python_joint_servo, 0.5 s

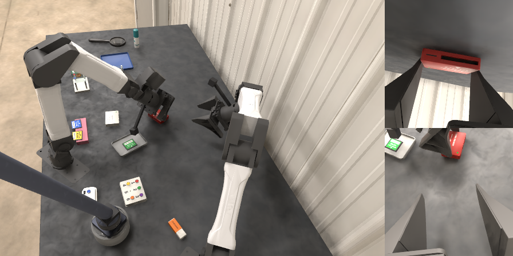R joints 22 56 49 72 40 93, 464 36 100, -26 73 -64, 94 35 2, 75. L joints 20 5 131 4 102 13, 423 193 18, 66 -3 -75, 4 100 0, 69. Camera -168 -325 800, 58 35 -73, 58 -81 8
right.servo_j([0.386, 0.973, 0.860, 1.252, 0.690, 1.621])
right.gripper.move(0.075)
left.servo_j([0.351, 0.087, 2.292, 0.071, 1.773, 0.231])
left.gripper.move(0.069)

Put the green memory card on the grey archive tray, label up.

left.servo_j([0.324, 0.081, 2.323, 0.021, 1.811, 0.261])
left.gripper.move(0.065)
